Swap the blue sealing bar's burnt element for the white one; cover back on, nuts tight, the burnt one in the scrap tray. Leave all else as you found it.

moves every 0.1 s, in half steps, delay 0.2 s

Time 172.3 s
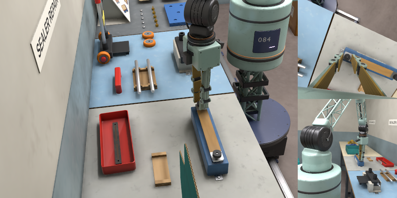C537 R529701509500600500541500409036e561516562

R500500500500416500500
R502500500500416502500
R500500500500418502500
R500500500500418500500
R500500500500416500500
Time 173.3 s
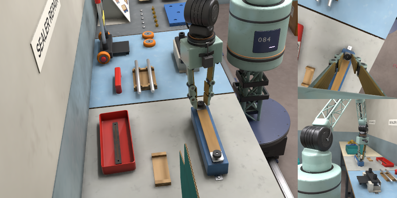C537 R529701509500600500593500537036e561516562

R500500500500416500500
R500500500500416500500
R500500500500430500478
R500500500500460500500
hold
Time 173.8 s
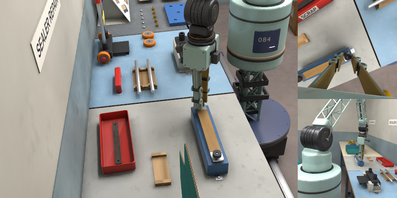C537 R529701509500600500542500591036e561516562

hold
hold
hold
R500498498500514500500
R500500498500544500500
R500500498500570500500
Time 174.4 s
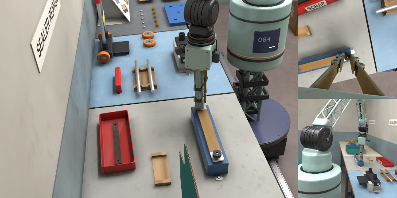C537 R529702509500600500532500595025e560516562

R500500498500584500500
R500500498500584500500
R500500498500584500500
R500500498500586500500
R500500498500586500500
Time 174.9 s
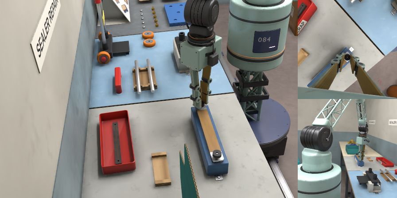C537 R529702509500600500579500561025e561516562

R500500498500584500500
R500500498500584500500
R500500498500586500500
R500500498500586500500
R500500498500586500500
